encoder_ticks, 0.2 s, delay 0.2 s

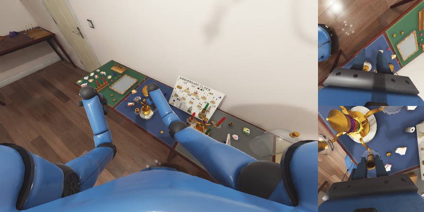R joints -26 39 59 0 -98 168, 602 37 959, 0 1 -100, 62 -79 0, 26. L joints 20 20 109 0 -111 -101, 546 386 1058, 28 10 -95, 95 14 29, 35. Torso joints 766. Base. Head -1 54. Camera 103 0 1681, 58 -1 -81, -1 -100 0
1756,2497,2719,2051,932,3957,26,2276,2274,3289,2049,780,900,35,766,0,0,2048,2041,2667

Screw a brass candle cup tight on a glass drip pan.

1755,2497,2719,2049,931,3945,41,2277,2274,3288,2049,780,900,35,766,0,0,2048,2042,2667
